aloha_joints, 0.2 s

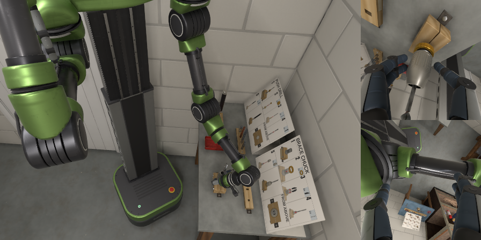R joints 13 92 124 8 105 -8, 213 -266 1704, 0 0 -100, 100 0 0, 126, tips 0 -75 146, 12 74 147, -12 74 147. L joints 7 20 54 24 -105 89, 446 260 900, -47 22 -85, -12 -97 -19, 53, tips 0 35 145, 12 -35 146, -12 -35 146. Torso joints 835. Camera 796 -236 2034, -53 34 -78, 49 87 4
[0.121, 0.344, 0.945, 0.424, -1.826, 1.551, 0.42, 0.000, 0.035, 0.145, 0.012, -0.035, 0.146, -0.012, -0.035, 0.146, 0.222, 1.607, 2.161, 0.147, 1.827, -0.135, 1.00, 0.000, -0.075, 0.146, 0.012, 0.074, 0.147, -0.012, 0.074, 0.147, 0.835]

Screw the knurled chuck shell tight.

[0.156, 0.362, 0.907, 0.442, -1.639, 1.992, 0.43, 0.000, 0.036, 0.145, 0.012, -0.035, 0.146, -0.012, -0.035, 0.146, 0.221, 1.607, 2.161, 0.146, 1.828, -0.133, 1.00, 0.000, -0.075, 0.146, 0.012, 0.074, 0.147, -0.012, 0.074, 0.147, 0.835]
